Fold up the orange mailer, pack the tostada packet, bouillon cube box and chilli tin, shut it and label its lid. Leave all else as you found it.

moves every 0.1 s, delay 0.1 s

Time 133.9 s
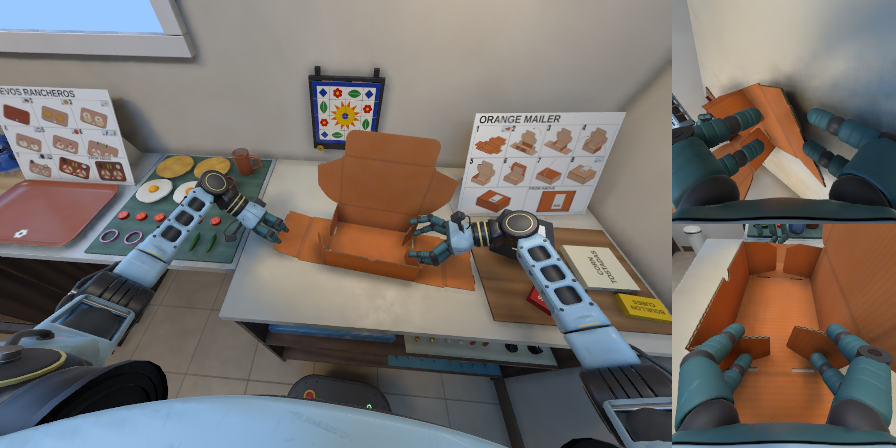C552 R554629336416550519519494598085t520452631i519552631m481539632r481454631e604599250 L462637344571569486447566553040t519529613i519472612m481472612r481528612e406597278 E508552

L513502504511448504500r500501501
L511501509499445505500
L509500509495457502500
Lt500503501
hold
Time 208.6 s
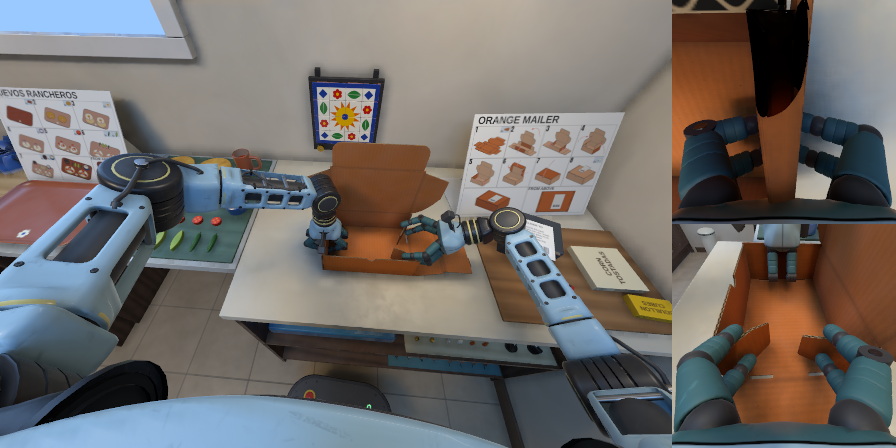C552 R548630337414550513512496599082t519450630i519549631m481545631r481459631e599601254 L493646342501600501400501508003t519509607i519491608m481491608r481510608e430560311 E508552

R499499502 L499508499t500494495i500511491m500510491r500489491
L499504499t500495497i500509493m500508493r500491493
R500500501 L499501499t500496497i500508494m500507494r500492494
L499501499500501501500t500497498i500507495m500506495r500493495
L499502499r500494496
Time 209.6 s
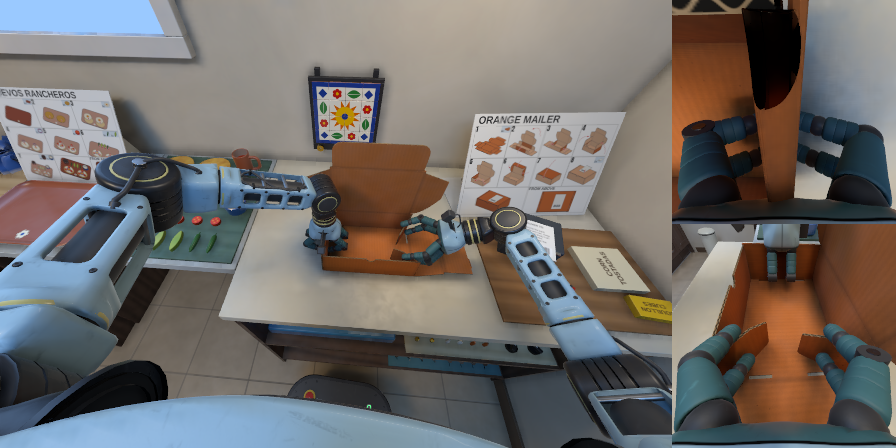C552 R548630336414550513512496599086t519448631i519549631m481546632r481457632e600600253 L493645342501600500400501508005t519510608i519489609m481490609r481510609e430560311 E508552

Rt500510498i500492498m500496498r500501496 L499517499m500504497
hold
Rt500507499i500496499m500499499r500498498 Lt500498499r500495497
Rt499496501i500505501m500506501r500489502 Li500505497
hold
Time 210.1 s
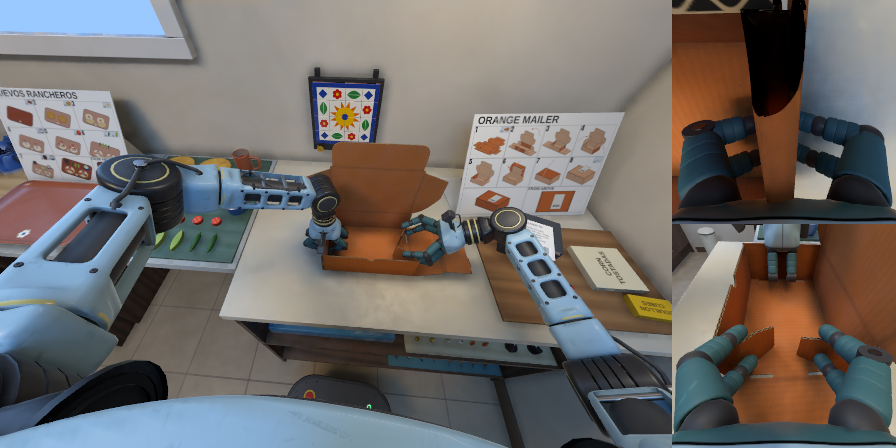C552 R548630337414550513512495599073t519455629i519544630m481543630r481461629e599600254 L493646343502600501400502508005t519510608i519490609m481490608r481511608e430560311 E508552

Ri500505501
Rt500503500i500497499m500497499r500497499
Rt500509499i500493498m500494499r500501497
hold
Rt500501501i500504501m500505501r500493501
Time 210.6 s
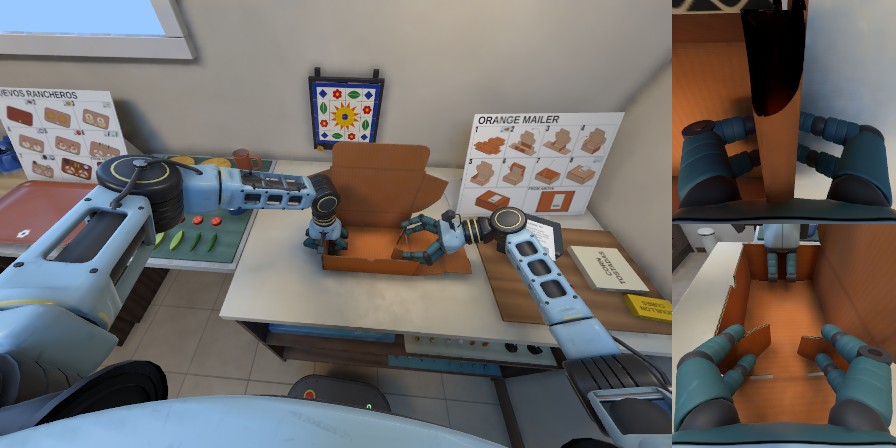C552 R548630337414550513512496599079t519452630i519546630m481545631r481459630e599600254 L493646343502600501400502508005t519510608i519490609m481490608r481511608e430560311 E508552

Rt500495502r500489503
hold
hold
Rt499509498i500493498m500494498r500502496
hold
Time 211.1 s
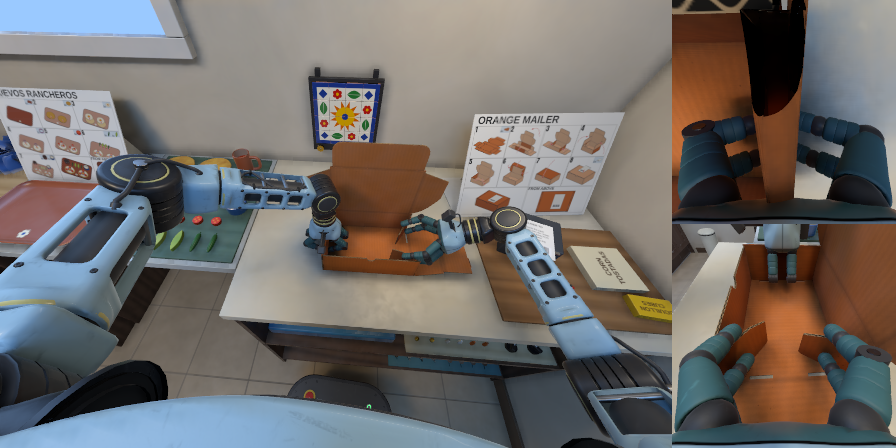C552 R548629337414550513512496599085t519448631i519549631m481548632r481457632e599600254 L493646343502600501400502508005t519510608i519490609m481490608r481511608e430560311 E508552

L499514499t500495497i500509494m500508494r500492494
R499501502t500496501i500505501m500505501r500490502 L499508499t500491493i500515487m500514488r500485488
R499500502 L499503499t500488490i500519482m500518483r500481483e503497501
L499498499
L499496499t500493494i500512490m500511490r500488490
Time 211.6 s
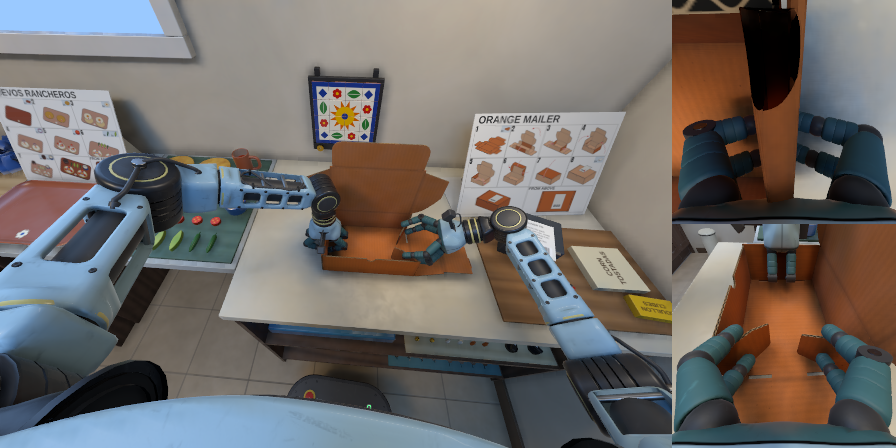C552 R548629336414550513512496599083t519449631i519548631m481546631r481457631e599600253 L493645342501600500400501508003t519509607i519490608m481491608r481510608e429560310 E508552

L499495499t500499499i500502498m500502498r500498498
Lt500502500i500498500m500498500r500502500
Lt500503500i500497500m500497500r500503500
Lr500502499
hold
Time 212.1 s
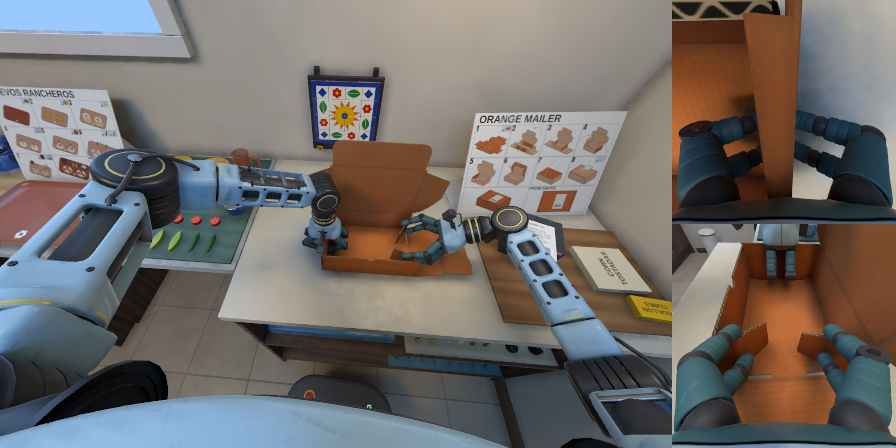C552 R548629336414550513512496599085t519448631i519549631m481547632r481456632e600600252 L493644341500600500400500509009t519512608i519487610m481487609r481512609e429558310 E508552

Li500501499
Lm500501499
Lt500500501
Lt500499500i500505497m500504498r500497499
Lt500497498i500507495m500507496r500494497
L499501499t500496497i500508494m500508495r500493496
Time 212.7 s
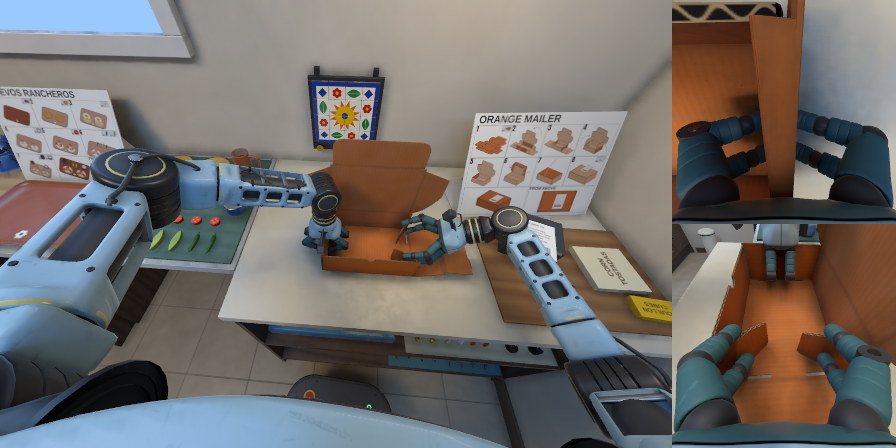C552 R548629336414550513512495599086t519448631i519550631m481548632r481456632e600600252 L493644341500600500400500509010t519513608i519487609m481487609r481513608e429558310 E508552

L499502499t500499499i500503497m500503498r500497498
L499505499i500502499m500501499r500498499
L499508499t500501501r500499500
L500510499i500502499
L499512499
